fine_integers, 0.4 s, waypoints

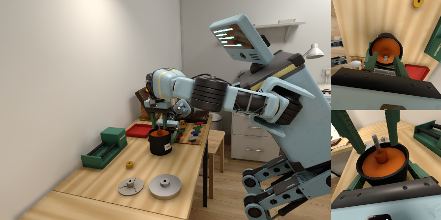R 569 262 51, 9 93 -35, 100 -10 0, 103. L 568 262 127, 0 0 -100, 100 -10 0, 45. Base. Camera 264 1026 479, 32 -89 -32, -95 -31 -6
56907,26200,5141,-15531,-14086,-10750,10332,56833,26214,12705,-23278,-21064,-72,4474,0,0,0

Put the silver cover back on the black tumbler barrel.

56978,26195,5136,-15544,-14067,-10748,10226,54996,30835,15918,-23275,-21060,-74,5484,0,0,0
